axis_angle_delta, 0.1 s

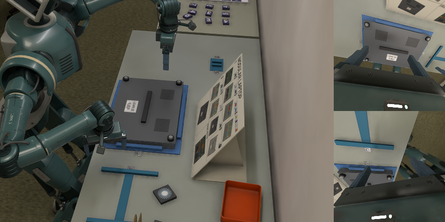R 312 -289 99, -7 25 -97, -94 -35 -2, 110. L 475 77 240, 0 0 -100, 0 -100 0, 110. Base. Camera 640 -1397 1220, -9 76 -64, 99 13 2

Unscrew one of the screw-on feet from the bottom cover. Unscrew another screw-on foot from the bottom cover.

right position: -0.2 3.6 -0.5; rotation: -0.32 0.62 -0.72 2.7
left position: 0.0 0.0 0.0
base: 0.0 0.0 0.0
